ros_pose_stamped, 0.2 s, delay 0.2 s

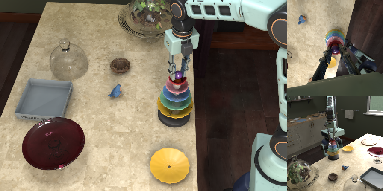R 394 -241 245, 0 -1 -100, -81 -58 0, 29. Base. Camera 304 624 1143, 16 -62 -77, -97 -24 0
pose: {position: {x: 0.3945, y: -0.2408, z: 0.2445}, orientation: {x: 0.890, y: -0.456, z: 0.002, w: 0.003}}
gripper: {position: 0.0290}
base: {forward: 0.0000, left: 0.0000, turn_left: 0.000}

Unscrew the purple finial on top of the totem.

pose: {position: {x: 0.3929, y: -0.2392, z: 0.2445}, orientation: {x: 1.000, y: 0.013, z: 0.002, w: 0.001}}
gripper: {position: 0.0231}
